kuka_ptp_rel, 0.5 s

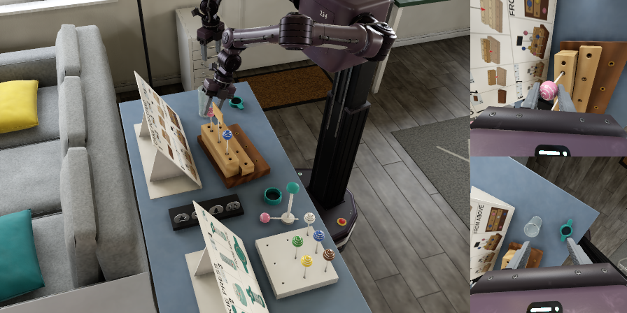R joints 129 63 -125 121 -82 14 32, 405 -290 272, 0 0 -100, -93 -36 0, 70. L joints 109 -7 -121 86 -64 -4 84, 534 -47 197, 42 9 -90, -90 15 -40, 33. Torso joints 866. Base. Camera 1083 1094 1257, -35 -61 -71, -87 49 2

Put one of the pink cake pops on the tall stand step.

R: PTP_REL {A1 -0.01, A2 -0.05, A3 0.02, A4 0.02, A5 0.00, A6 0.01, A7 0.06}
L: PTP_REL {A1 0.40, A2 1.75, A3 0.34, A4 1.67, A5 0.95, A6 -0.84, A7 0.20}
L: GRIP(31.5)
